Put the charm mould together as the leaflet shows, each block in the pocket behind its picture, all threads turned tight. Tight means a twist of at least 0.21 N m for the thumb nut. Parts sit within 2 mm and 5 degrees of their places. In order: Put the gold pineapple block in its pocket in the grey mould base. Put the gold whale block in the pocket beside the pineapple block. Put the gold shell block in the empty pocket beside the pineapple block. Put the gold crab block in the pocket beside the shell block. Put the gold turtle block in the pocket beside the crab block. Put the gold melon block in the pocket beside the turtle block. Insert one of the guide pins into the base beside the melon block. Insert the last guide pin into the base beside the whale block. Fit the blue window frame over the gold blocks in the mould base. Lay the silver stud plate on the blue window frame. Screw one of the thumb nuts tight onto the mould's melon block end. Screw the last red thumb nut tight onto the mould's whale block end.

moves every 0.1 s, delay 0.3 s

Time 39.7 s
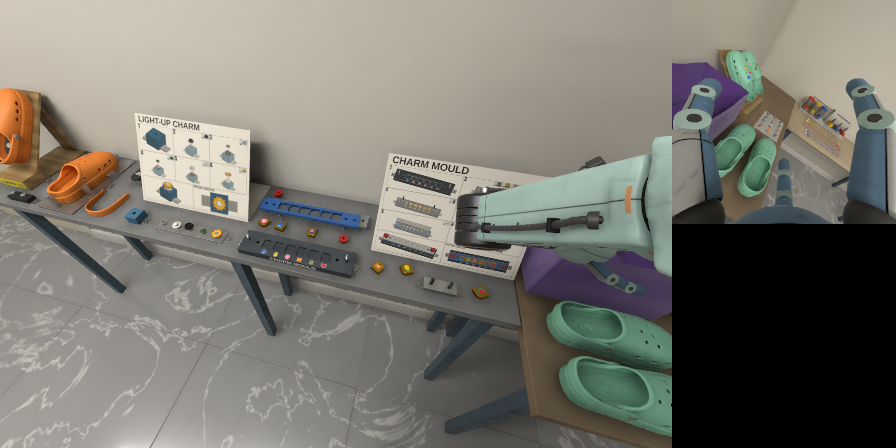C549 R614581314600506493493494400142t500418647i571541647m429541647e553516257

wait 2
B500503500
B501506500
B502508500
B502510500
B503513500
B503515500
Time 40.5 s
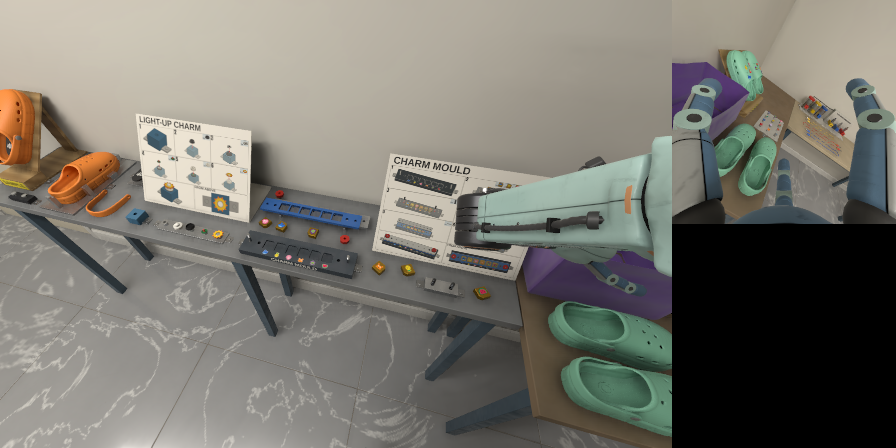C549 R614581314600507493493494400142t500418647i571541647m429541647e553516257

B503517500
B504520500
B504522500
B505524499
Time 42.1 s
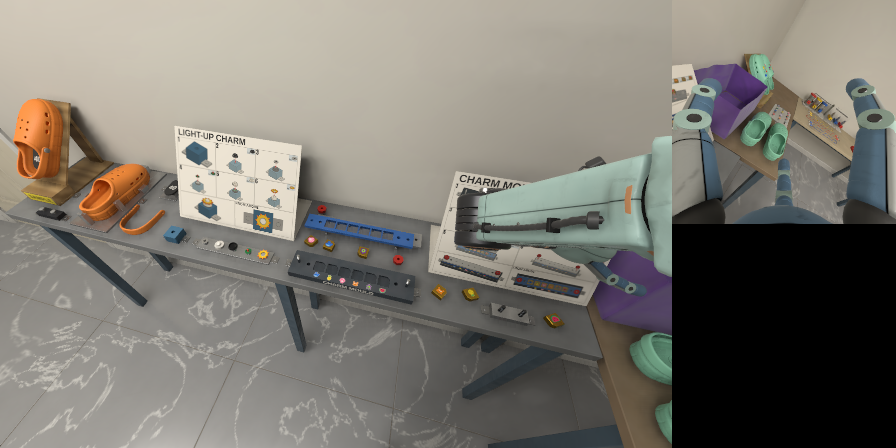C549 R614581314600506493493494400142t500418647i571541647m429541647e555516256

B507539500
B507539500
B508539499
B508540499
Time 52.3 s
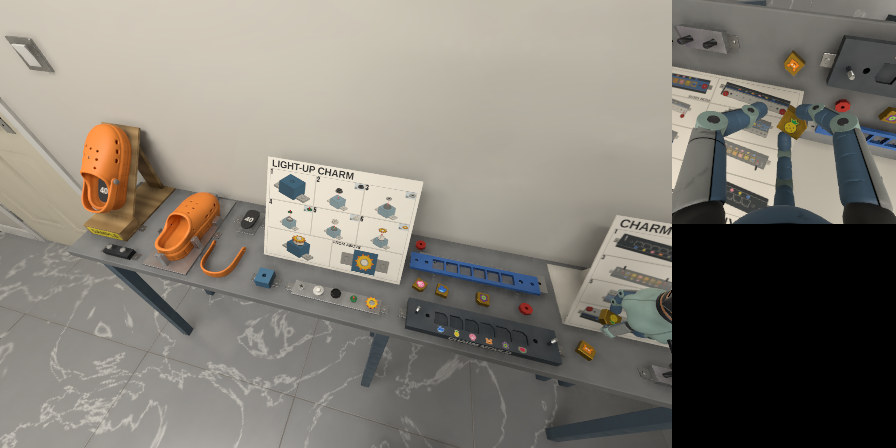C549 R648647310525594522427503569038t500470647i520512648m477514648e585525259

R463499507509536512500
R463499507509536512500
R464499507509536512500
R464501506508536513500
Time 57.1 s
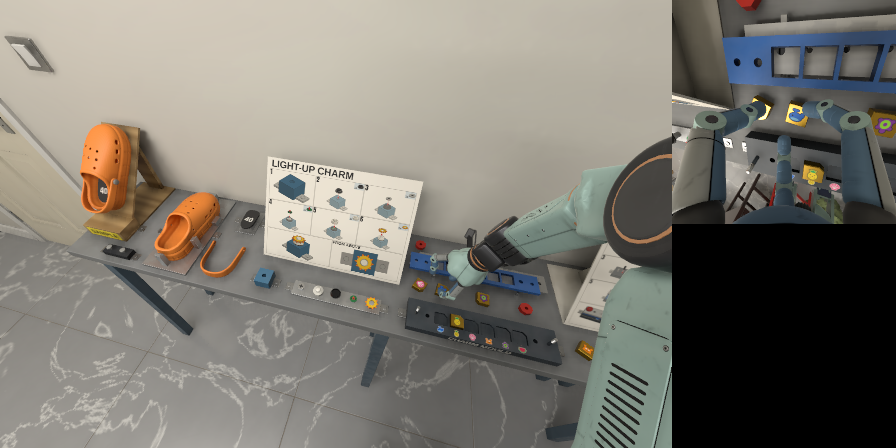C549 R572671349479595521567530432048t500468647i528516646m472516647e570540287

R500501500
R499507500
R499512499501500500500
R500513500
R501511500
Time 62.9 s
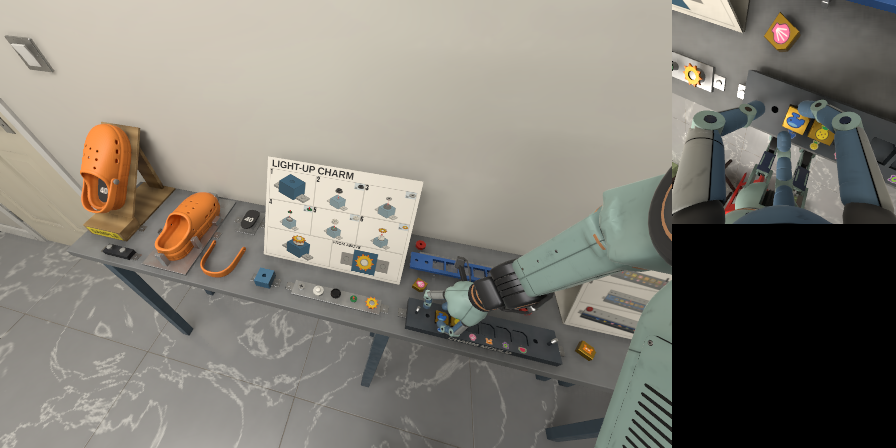C549 R564669327476595521585531457043t500466647i526513649m478513647e568531278

R493497522504468487500i498500499
R494499520502468490500
R494502520496468495500
R494505522491467499500
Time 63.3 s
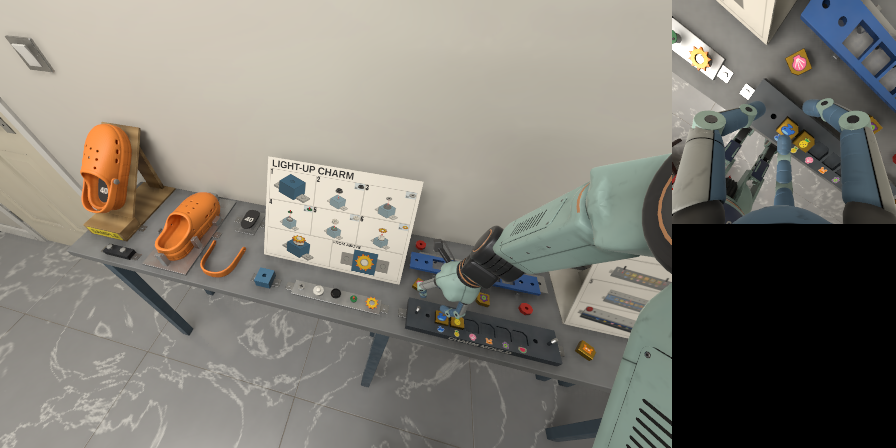C549 R562662334488598518599512497049t500468647i529516647m473516647e561528277

R495509521488468502500
R495514518486469503500
R496518513489474502500
R498519507493482502500
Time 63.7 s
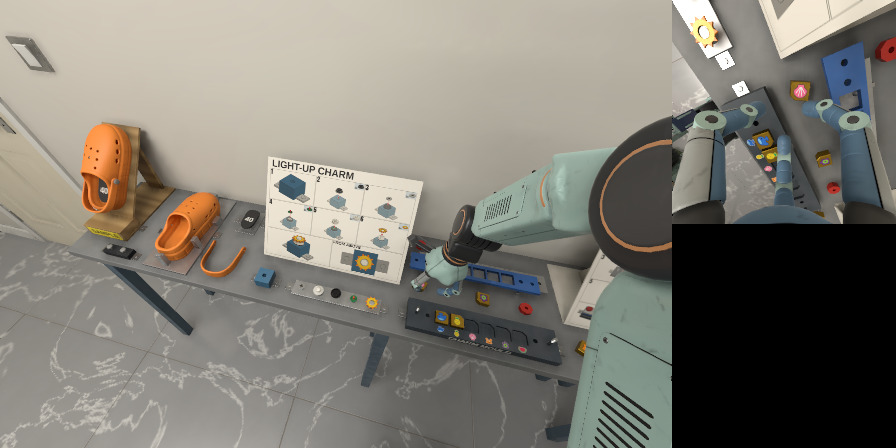C549 R559663344490599508589505545048t500468647i528516647m472516647e559534284

R499513502496490501500
R500506500499496500500
hold
R500500500
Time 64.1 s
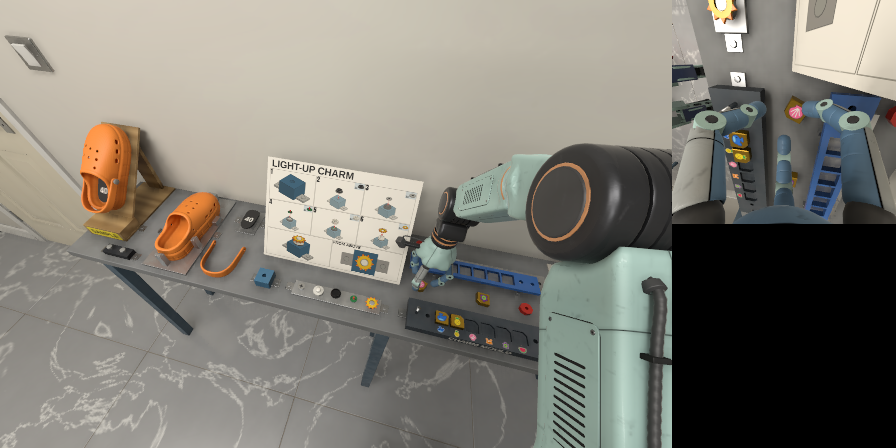C549 R558670349488598487565518574048t500468647i528516647m472516647e560547296

hold
R500505500
R500511500
R500513500500500501500
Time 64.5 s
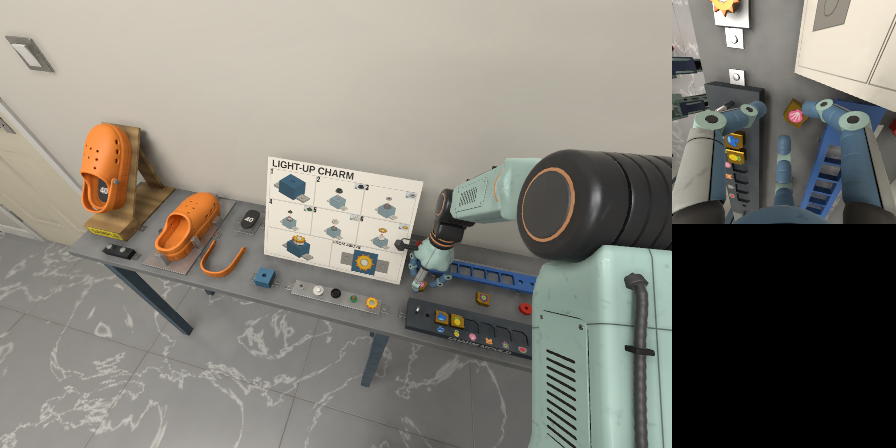C549 R558672349488598485563519576048t500468647i528516647m472516647e559549297

R500512500
R501509500
R500506500
R500503500
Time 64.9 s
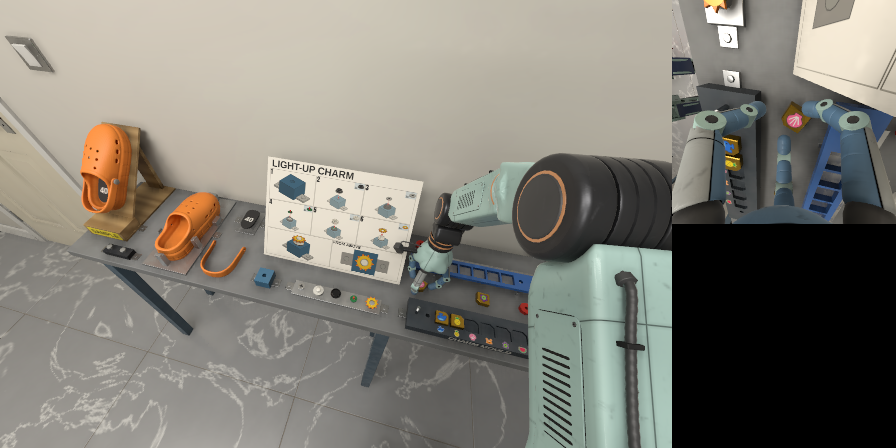C549 R558675349488598485562519576048t500468647i528516647m472516647e560551298

hold
hold
Ri497498500m503498500
Ri492495500m508495500
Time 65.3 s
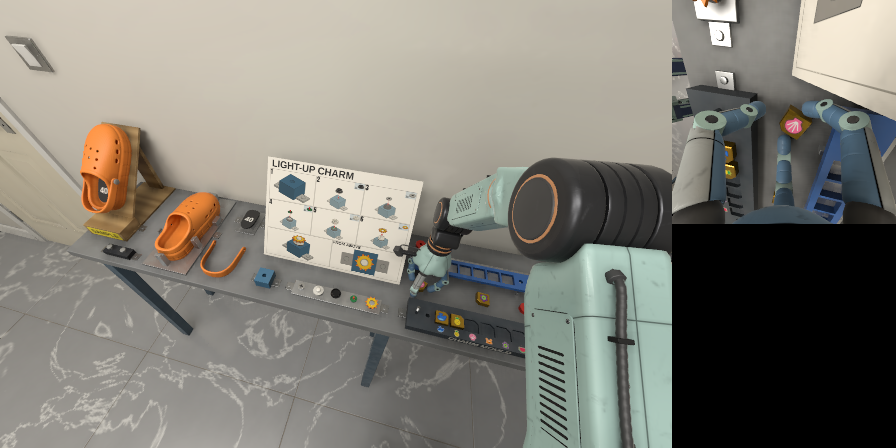C549 R558678349488598485562519576048t500468647i528516647m472516647e560553300

hold
hold
Ri494497499m504498499
Ri492497498m506498498
Ri489497497m509497497
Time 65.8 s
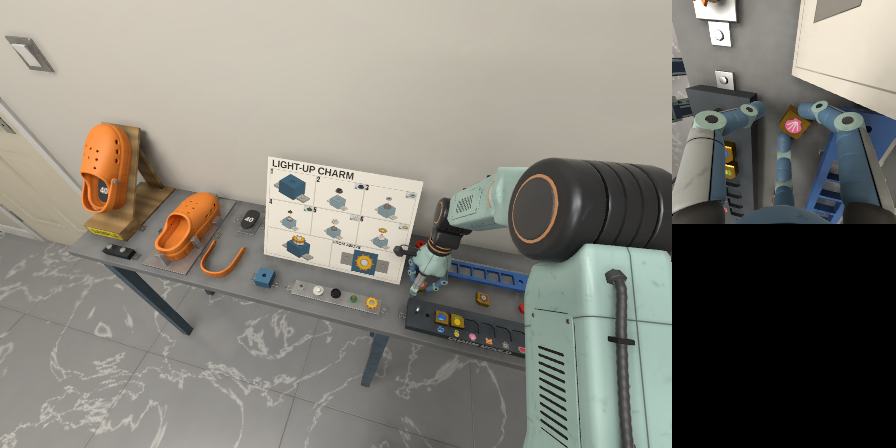C549 R558678349488598485562519576040t500468647i523513647m477513647e560553300

Ri488498496m511497496
Ri487499495m513497495
Ri486499494m515498494
hold
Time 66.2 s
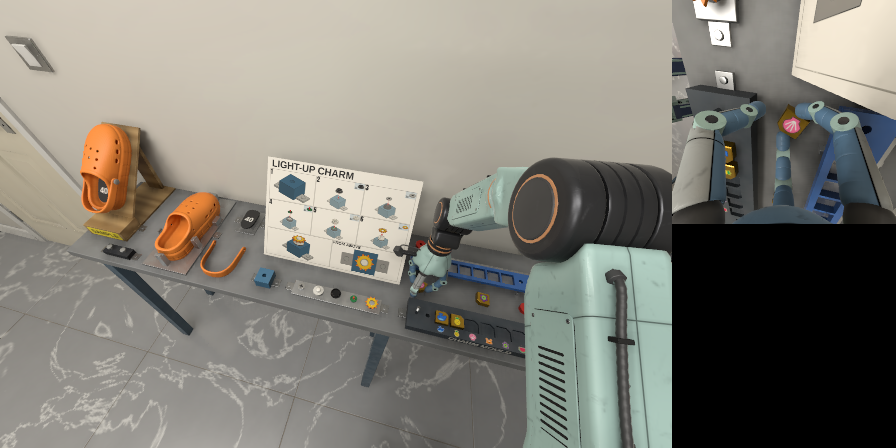C549 R558678349488598485562519576038t500468647i521511647m478511647e560553300

R500500500
R500497500
R500485500
R500470500501499499500
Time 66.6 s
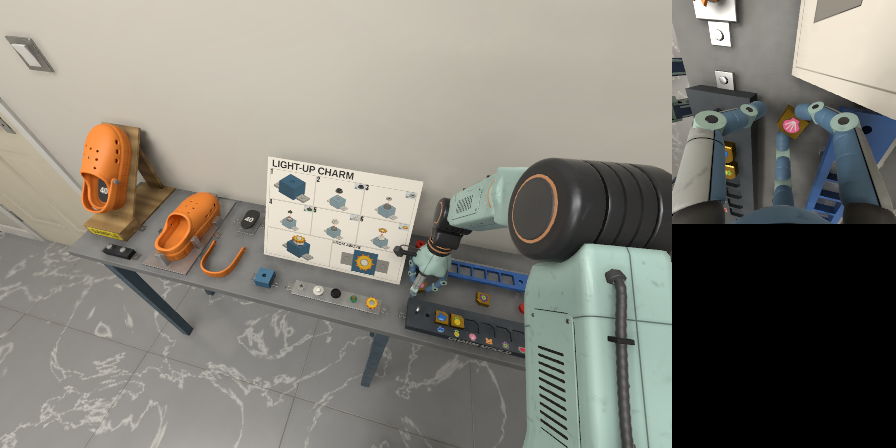C549 R558678349488598485562519576037t500468647i521511647m478511647e560553300

R500457498505492498500
R502451496511485497500
R506457492517479495500
R510466488522475492500
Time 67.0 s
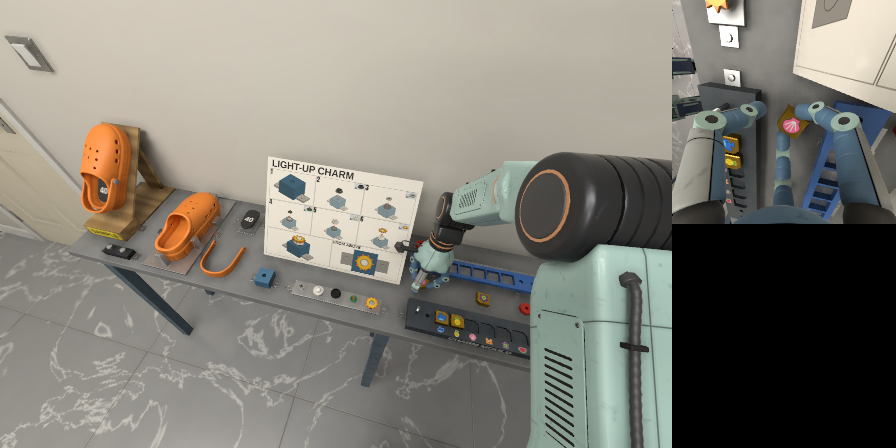C549 R558672349488598486562518576037t500468647i521511647m478511647e559549296

R514474483523473490500
R518479480520472488500
R521485478512469488500
R524490476505467487500
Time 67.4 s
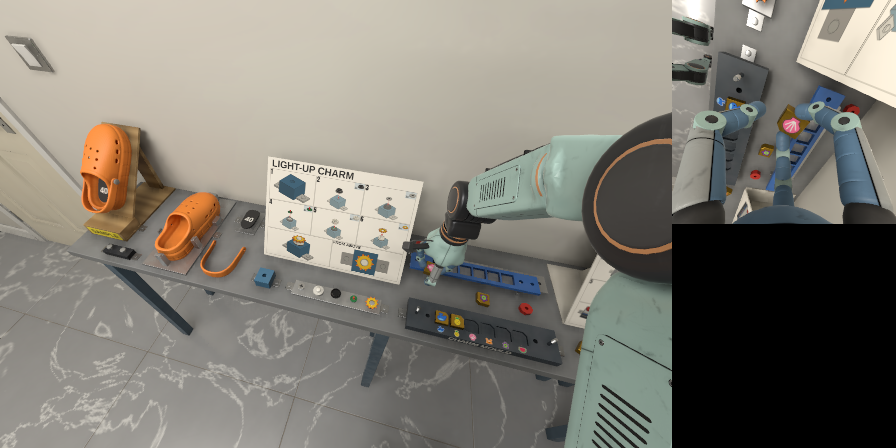C549 R561654346497600509537493593037t500468647i521511647m478511647e557530279

R527496475501465486500
R527501475497465486500
R526506476494466487500
R525511477491466488500
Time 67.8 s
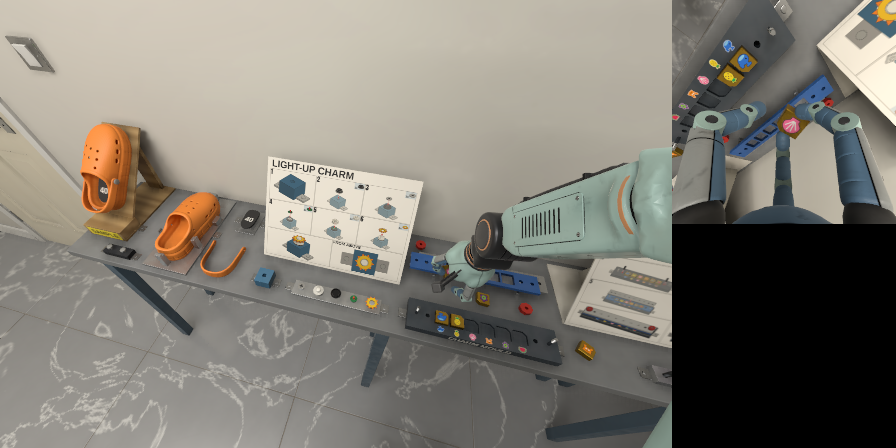C549 R570646337505595530487470595037t500468647i521511647m478511647e558520263

R522518481486467489500
R518524485481469490500
R513530490478471491500
R509534493479473492500
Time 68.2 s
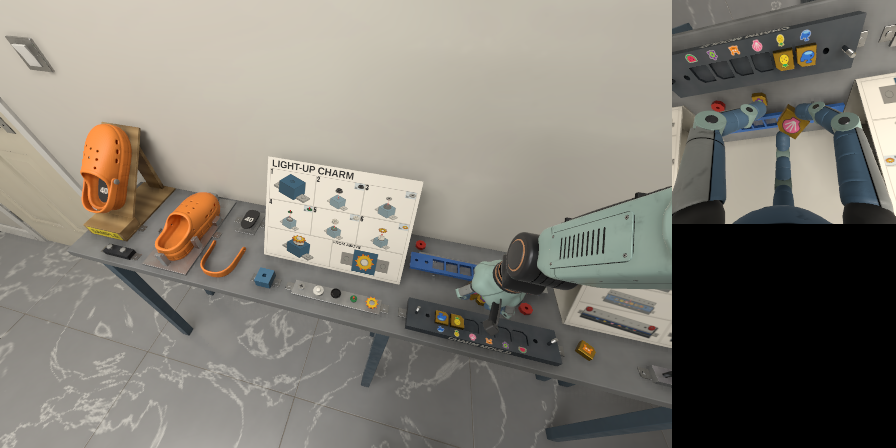C549 R581649326508596527436485576037t500468647i521511647m478511647e561518261

R505534496484478494500
R502528499491485496500
R500515499496492498500
hold
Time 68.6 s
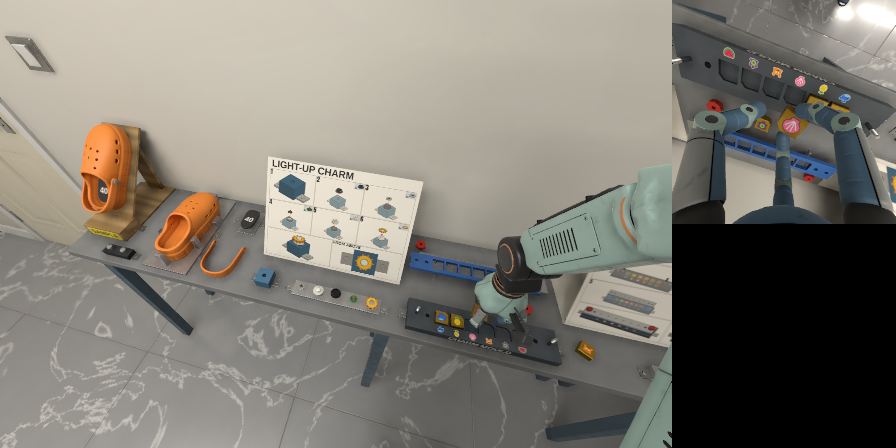C549 R588662320515599501409513539037t500468647i521511647m478511647e565527274

hold
R500500500
hold
R499502501501500500500
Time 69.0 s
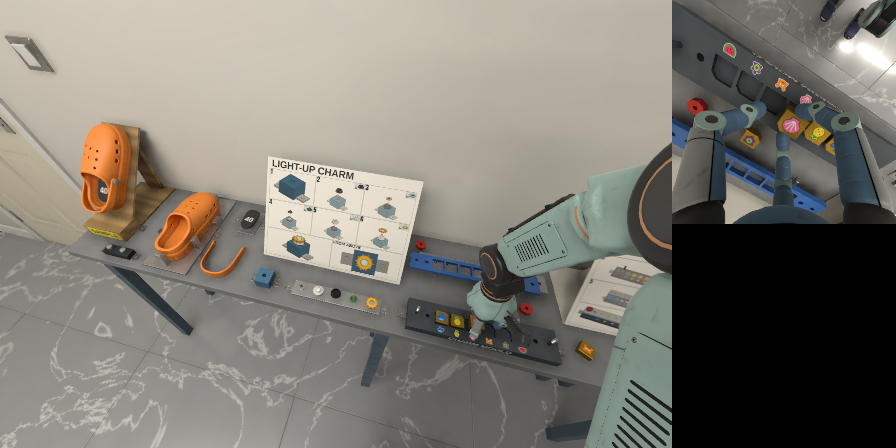C549 R589670319519598495405519525037t500468647i521511647m478511647e566533281

R499504501501500501500
R499505500501501501500
R500505500
R500505500
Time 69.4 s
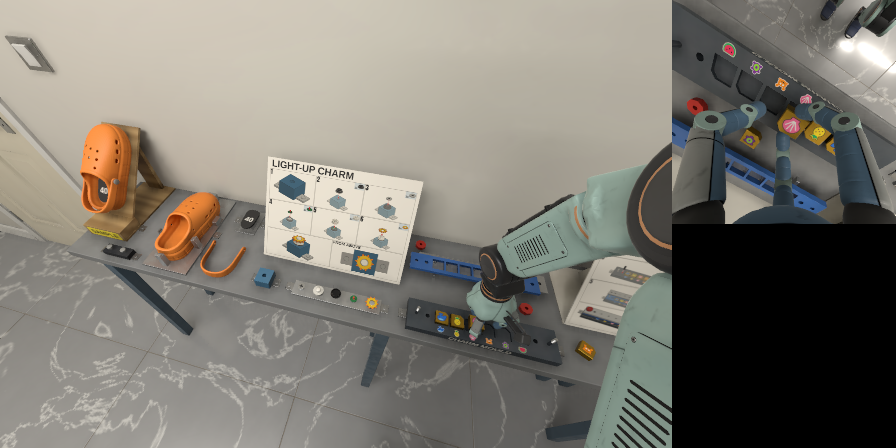C549 R588670320519598496405519525037t500468647i521511647m478511647e566533281

R500504500
R499504500
R499504500
R500503500
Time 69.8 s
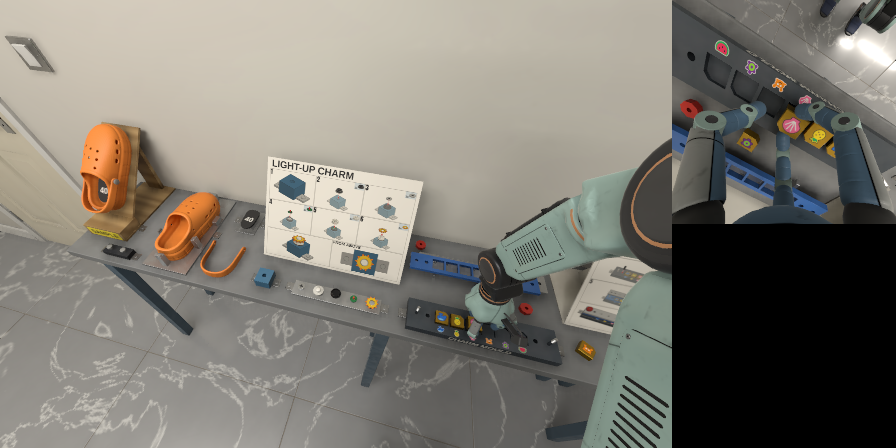C549 R588673320518598496405518526037t500468647i521511647m478511647e567534283

hold
R500501500
Ri498501500m503501500
R500500500i497501500m504501500
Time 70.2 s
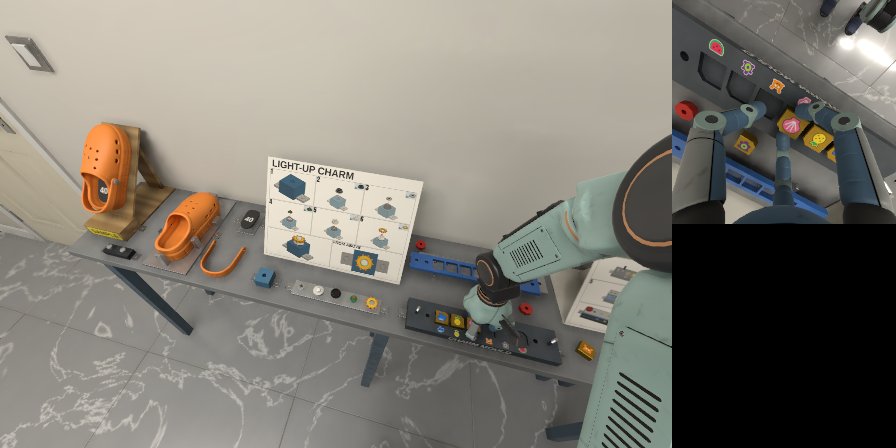C549 R588674320518598496405518526037t500468647i521511647m478511647e567535284

Ri497501500m504501500
Ri498500500m502500500
R500497500t500499500i500500499m499500499
R500483500t500497500i502501499m498501499
